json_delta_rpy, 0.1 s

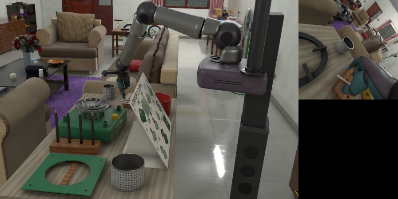R 622 -218 69, -14 -9 -99, 54 -84 0, 33, tips 15 14 125, 15 81 126, 6 44 74, -10 41 66, -21 39 59. Base. Camera -37 1343 666, 29 -89 -35, -95 -31 3

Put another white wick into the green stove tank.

{"arm": {"position": {"x": 1.2, "y": 0.0, "z": 0.0}, "rotation": {"roll": -1.1, "pitch": 1.8, "yaw": -0.1}, "grip": 0.20, "thumb": {"thumb_x": 0.0, "thumb_y": 2.7, "thumb_z": 0.1}, "index": {"index_x": 0.1, "index_y": -3.9, "index_z": 0.2}}}
